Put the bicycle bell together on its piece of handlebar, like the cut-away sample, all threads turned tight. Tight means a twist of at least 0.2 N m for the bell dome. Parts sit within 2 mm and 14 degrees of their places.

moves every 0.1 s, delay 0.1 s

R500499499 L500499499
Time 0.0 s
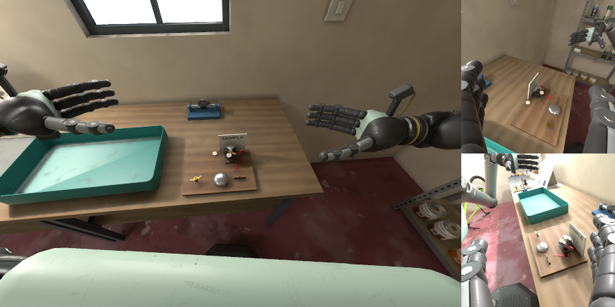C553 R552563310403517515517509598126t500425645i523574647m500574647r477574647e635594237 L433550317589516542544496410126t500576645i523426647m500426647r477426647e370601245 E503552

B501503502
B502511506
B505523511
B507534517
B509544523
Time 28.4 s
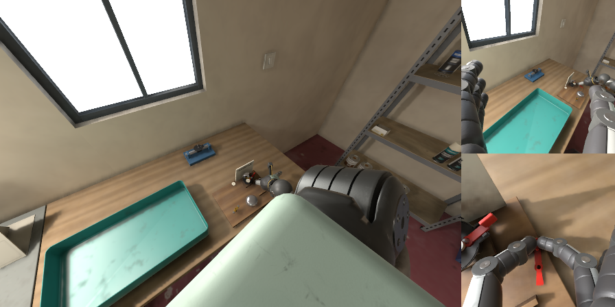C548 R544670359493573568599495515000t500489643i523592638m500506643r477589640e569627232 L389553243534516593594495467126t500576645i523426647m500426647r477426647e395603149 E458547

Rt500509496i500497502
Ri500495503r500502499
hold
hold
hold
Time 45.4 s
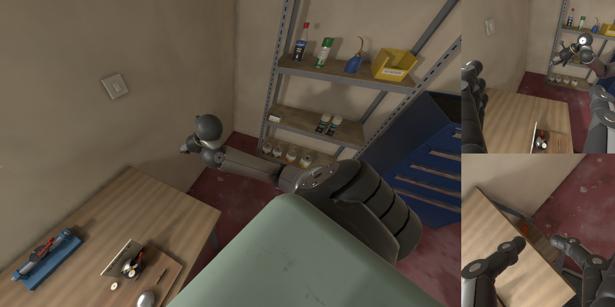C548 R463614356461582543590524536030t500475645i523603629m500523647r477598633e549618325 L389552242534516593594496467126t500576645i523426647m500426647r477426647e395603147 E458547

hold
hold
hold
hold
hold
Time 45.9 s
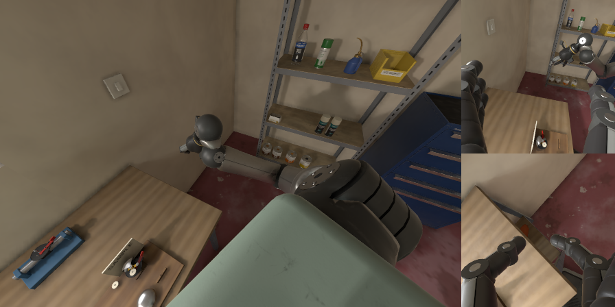C548 R463614357462582543590524536030t500475645i523603629m500523647r477598633e549619326 L390553243534516593594495466126t500576645i523426647m500426647r477426647e396603148 E458547

hold
E504501
E518502
E544503
E575505
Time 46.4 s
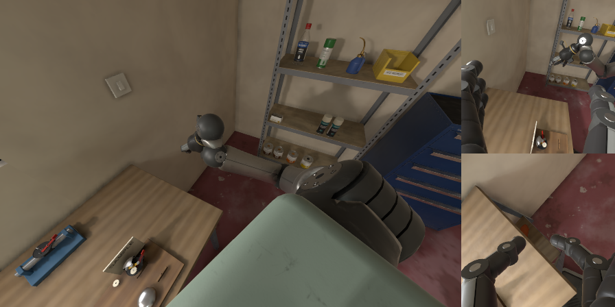C548 R469614358463582544592524532030t500475645i523603629m500523647r477598633e554618324 L390552247538516591593495463126t500576645i523426647m500426647r477426647e393603153 E460547

E606506
E630508
E647509
E655510
E654510
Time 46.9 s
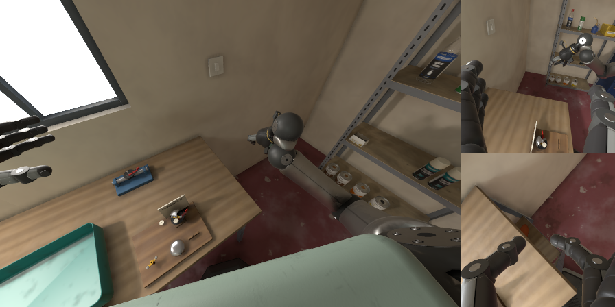C550 R553613351497582558593524471030t500475645i523603629m500523647r477598633e601618274 L424552309584516551552495415126t500576645i523426647m500426647r477426647e369602231 E497550

E644509
E625508
E599506
E568504
hold
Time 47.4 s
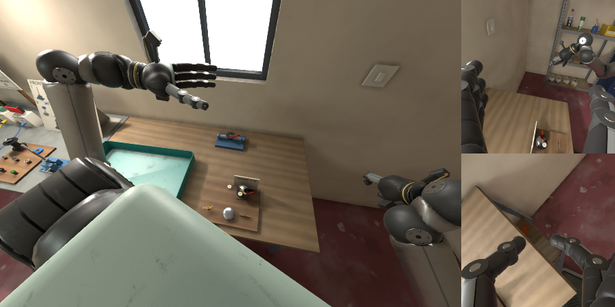C553 R621612288535582546552524418030t500475645i523603629m500523647r477598633e607617197 L495551339597516484485495401126t500576645i523426647m500426647r477426647e403601315 E537552

hold
hold
hold
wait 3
Lt500495502i500503501m500503501r500503501
Lt500469510i500516506m500516506r500516506
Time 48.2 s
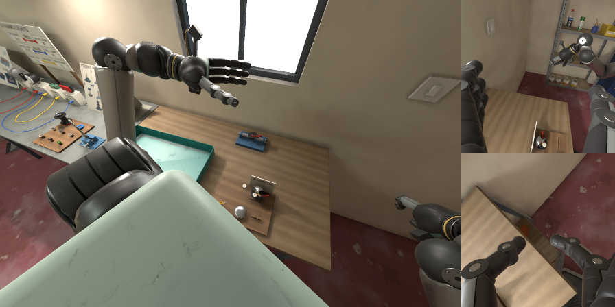C553 R625612277539582543544524414030t500475645i523603629m500523647r477598633e604616188 L505550339596516476476495403126t500575645i523426647m500426647r477426647e411601324 E542552

Lt500435509i500538510m500538510r500538510
Lt500407495i500551509m500551509r500551509
Lt500407477i500548504m500548504r500548504
Li500530501m500530501r500530501
Li500514499m500514499r500514499
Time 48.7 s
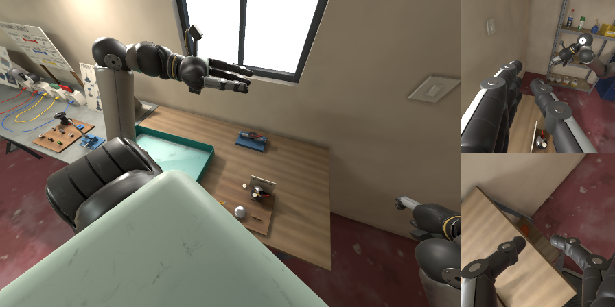C553 R625612277539582543544524414030t500475645i523603629m500523647r477598633e604616188 L505550339596516476476495403000t500483645i523480657m500472658r477480657e411601324 E542552

Lt500483489i500509498r500509498
Lt500493494i500510492m500524492r500510492
Lt500507499i500509477m500525477r500509477
Lt500515501i500503461m500521459r500503461
Lt500519500i500494461m500516457r500494461
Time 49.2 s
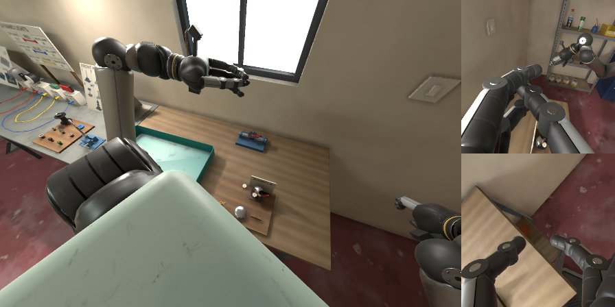C553 R625612277539582543544524414030t500475645i523603629m500523647r477598633e604616188 L505550339596516476476495403000t500482641i523499635m500473647r477499635e411601324 E542552

Lt500520503
Lt500512502m500508480
Lt500507501i500496497m500498496r500496497
Lt500503501i500498498m500499496r500498498
L503500501i500499499r500499499
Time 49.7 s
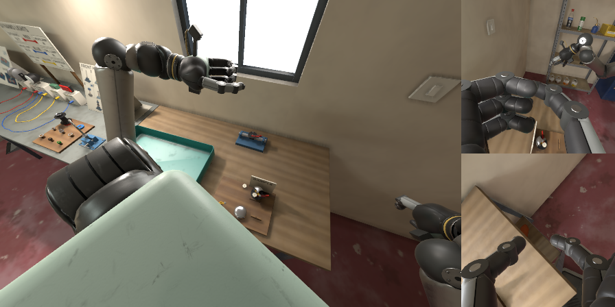C553 R625612277539582543544524414030t500475645i523603629m500523647r477598633e604616188 L505550339596516476476495403000t500501644i523489609m500486613r477489609e411601324 E542552

L509502507501500502500t500500501e489487502
L514508512501501504500m500501498e480477501
L516517513501501505500m500501499e480475500
L516528512502501506500e486481501
L515540510502501508500t500499500m500501499e491486502
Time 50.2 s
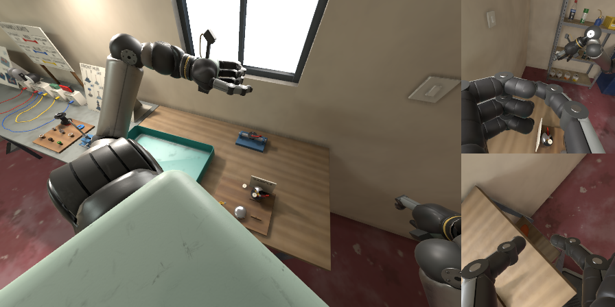C553 R625612277539582543544524414030t500475645i523603629m500523647r477598633e604617188 L512558346594524474474495403000t500501645i523489608m500488609r477489608e404591324 E542552

L512546507502502509500
L508548503502502510500
L505551500502503512500
L503551498503503513500
L502550497502504512500
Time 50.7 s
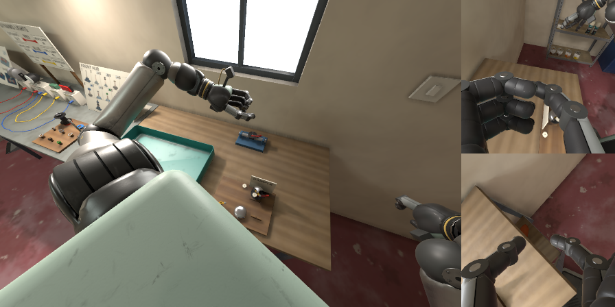C553 R625612277539582543544524414030t500475645i523603629m500523647r477598633e604616188 L517586348585543471471493405000t500500645i523489608m500488608r477489608e401585326 E542552

L501550496501504512500
L500550496501504513500e499476511
L499550494501505512500
L498550493501505512500
L496550491500505511500
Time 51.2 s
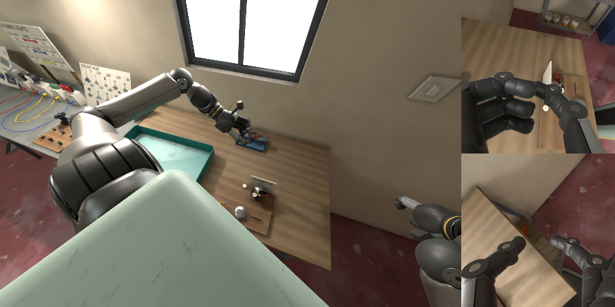C553 R625612277539582542544524414030t500475645i523603629m500523647r477598633e604616188 L517615346571561464464487408000t500500645i523489608m500488608r477489608e402574332 E542552

L495550490499505511500
L494549488498505510500
L493549486498505510500
L492548484499504509500
L493542484499504507500
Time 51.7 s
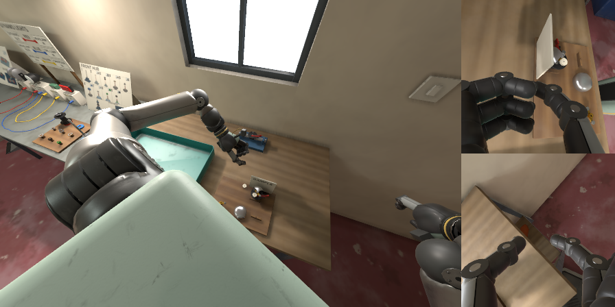C553 R625612277539582542544524414030t500475645i523603629m500523647r477598633e604616188 L514643340555571456459477412000t500500645i523489608m500488608r477489608e410583335 E542552

L494537483499503506500
L496529485500502504500
L499522488500501503500
L501514492
L501505495
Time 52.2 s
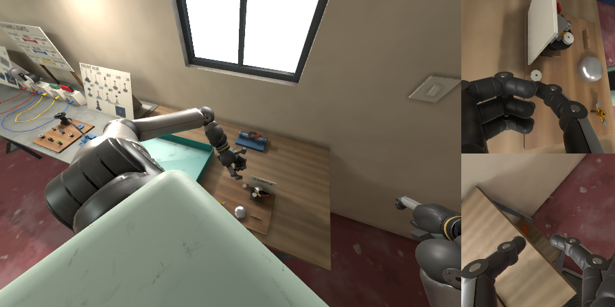C553 R625612277539582543544524414030t500475645i523603629m500523647r477598633e604616188 L512658334548574453458473414000t500500645i523489608m500488608r477489608e413590334 E542552

L500500498
L500499499
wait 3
L500498498
hold
hold
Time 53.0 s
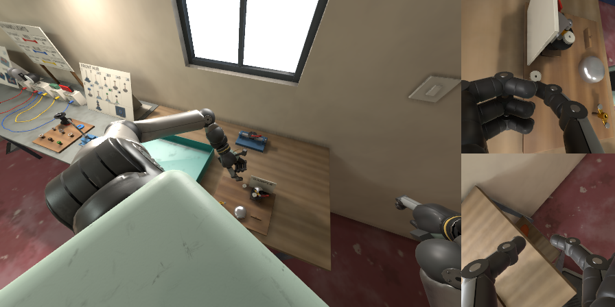C553 R625612277539582543544524414030t500475645i523603629m500523647r477598633e604616188 L512658333548574453458473413000t500500645i523489608m500488608r477489608e413590333 E542552

hold
L504504496500501500500
L509509492
L511509491
L509507493
L506506494
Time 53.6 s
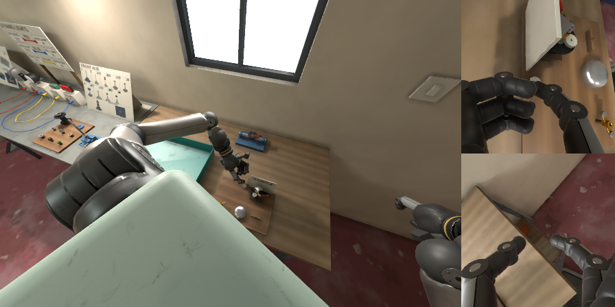C553 R625612277539582542544524414030t500475645i523603629m500523647r477598633e604616188 L516662331548574453457473414000t500500645i523489608m500488608r477489608e417594333 E542552

L503505496
L501503498
hold
hold
hold
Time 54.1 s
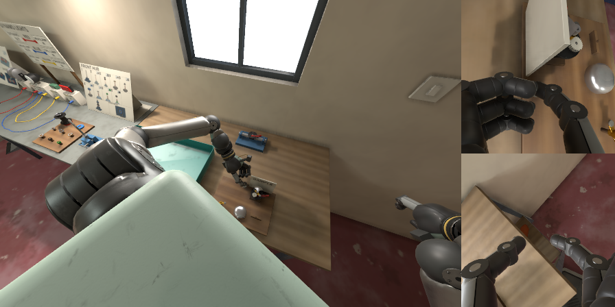C553 R625612277539582543544524414030t500475645i523603629m500523647r477598633e604616188 L517664330548574453457473414000t500500645i523489608m500488608r477489608e417596333 E542552

L499500499
L499502499
L500504499
L500505499
L499499499
Lt500500501
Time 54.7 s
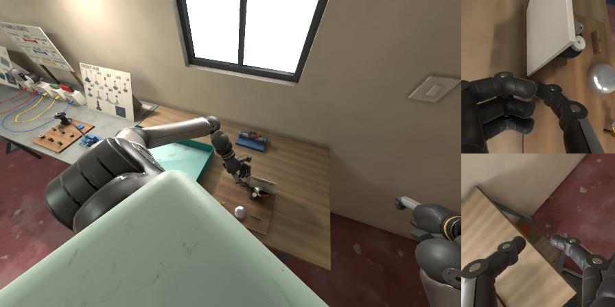C553 R625612277539582543544524414030t500475645i523603629m500523647r477598633e604616188 L517665330548574453457473414000t500500644i523489608m500488608r477489608e418596333 E542552

hold
hold
hold
hold
L498500500501499499500
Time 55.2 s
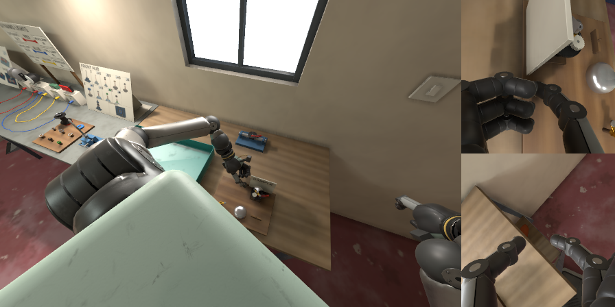C553 R625612277539582543544524414030t500475645i523603629m500523647r477598633e604616188 L517665330548574453457473414000t500500645i523489608m500488608r477489608e418596333 E542552

L496500500
L492500501
L488500503
L485500504
L485500504
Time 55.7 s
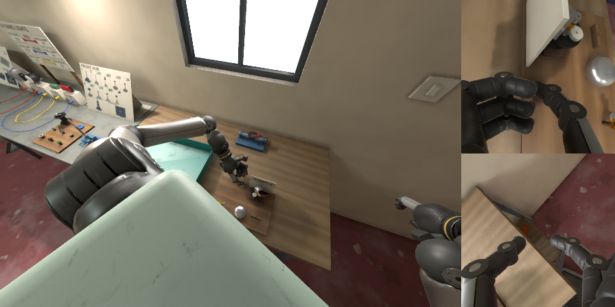C553 R625612277539582543544524414030t500475645i523603629m500523647r477598633e604616188 L513665332549574454458474413000t500500645i523489608m500488608r477489608e413593332 E542552

L485500504
L486500503
L489500502
L493500501
L497496500
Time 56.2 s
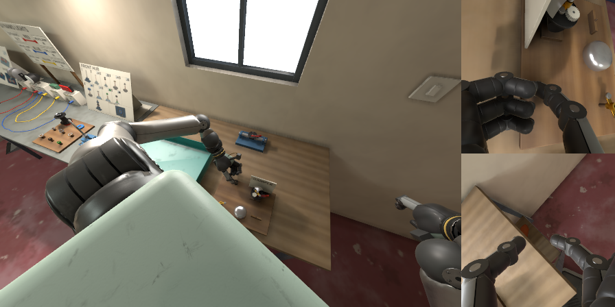C553 R625612277539582543544524414030t500475645i523603629m500523647r477598633e604616188 L507665333549574454458474413000t500500645i523489608m500488608r477489608e410589332 E542552

L499491500
L500487500
L500485499
L500486499
L500490499
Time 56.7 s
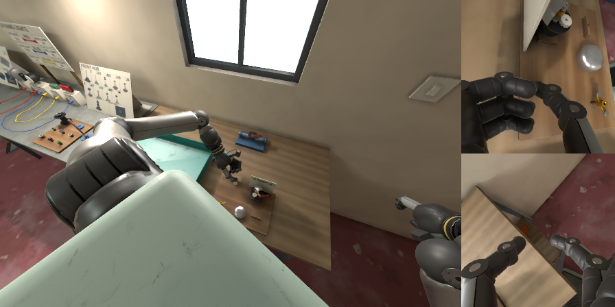C553 R625612277539582543544524414030t500475645i523603629m500523647r477598633e604616188 L506659334549574454458474413000t500500645i523489608m500488608r477489608e408585332 E542552

L500494499
hold
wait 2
Lt500504501i500498505m500500504r500498505
Lt500522506i500483524m500491521r500483524
Lt500542508i500450536m500467537r500450536
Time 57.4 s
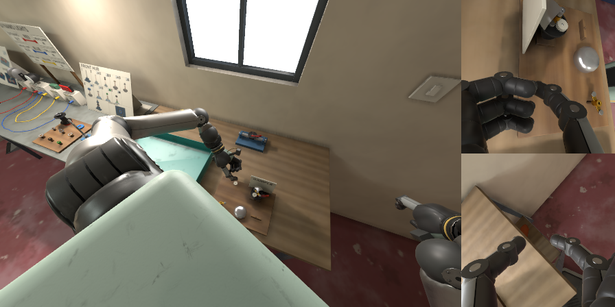C553 R625612277539582543544524414030t500475645i523603629m500523647r477598633e604616188 L506658334549574454458474413000t500504647i523486616m500487614r477486616e408585332 E542552

Lt500560502i500419520m500450534r500419520
Lt500553498m500447518
Lt500537494i500457488r500457488
Lt500524493i500484490r500484490
Lt500514495i500489492m500494499r500489492
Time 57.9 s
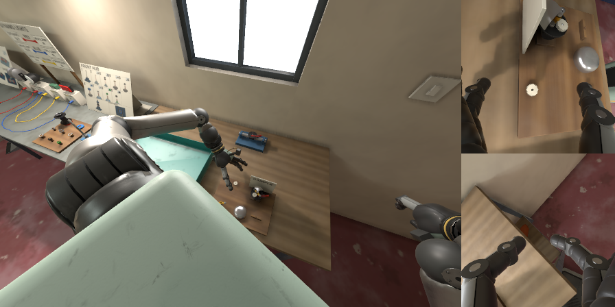C553 R625612277539582543544524414030t500475645i523603629m500523647r477598633e604616188 L506658334549574454458474413121t500567649i523404635m500428647r477404635e408585332 E542552

Lt500509496
L499498499
L500496499
L500496498
L501498497
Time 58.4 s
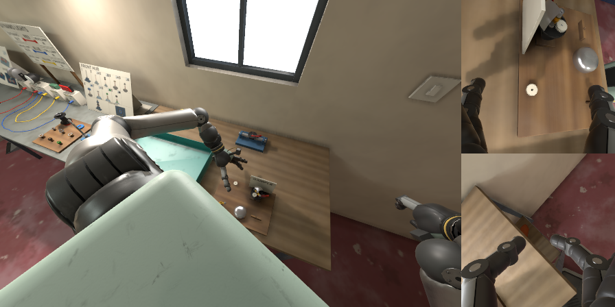C553 R625612277539582543544524414030t500475645i523603629m500523647r477598633e604616188 L506657333549574454458474413126t500575645i523398629m500425647r477398629e408584332 E542552

L501500497t500499500m500502500
L500501498502501501500t500494502i500502501m500509503r500502501
L500502499504502502500t500498500i500500499m500501500r500500499
L501502498505502502500t500496500i500499499m500503499r500499499
L501501498506503503500t500497499i500498499r500498499
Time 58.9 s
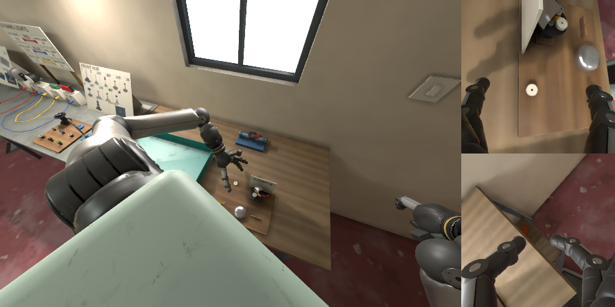C553 R625612277539582542544524414030t500475645i523603629m500523647r477598633e604616188 L507658333546577456456477413124t500572646i523398629m500430648r477398629e408585333 E542552

L500501498507503503500t500497499m500502499
L500501498507503503500t500494500m500504500
L500501498507504504500t500492500m500508500
L501500498507504504500t500490500m500510500
L501501498507504504500t500491500m500511500e507497507
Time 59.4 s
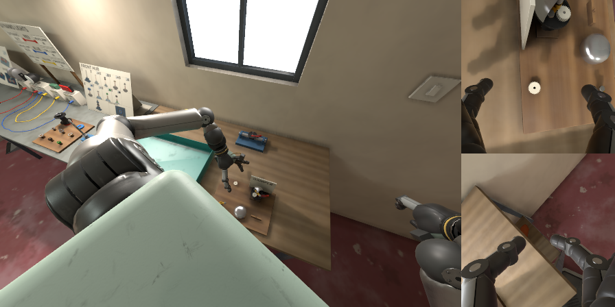C553 R625612277539582542544524414030t500475645i523603629m500523647r477598633e604616188 L507659333538585464452485414106t500563645i523397629m500439647r477397629e411586334 E542552

L501501498508505504500t500493500m500511500
L500501499508505504500t500495500m500510500e509499507
L500501498507504504500t500495500m500510500e509498507
L500500498507504505500t500494500m500504500e511498508
L501501498507505505500t500492500m500505500e512499509
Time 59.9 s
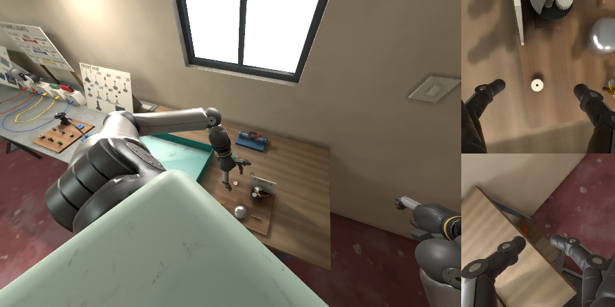C553 R625612277539582543544524414030t500475645i523603629m500523647r477598633e604616188 L507660332528592474446493416084t500554646i523397629m500453647r477397629e415584338 E542552

L501501498507505504500t500492499m500505497e513498509
L501501498507505505500t500491497m500508494e514499509
L501501498507505505500t500492494m500509489
L500501498506505505500t500492492m500510487e516500508
L500501498506505505500t500493491m500510490e516497510
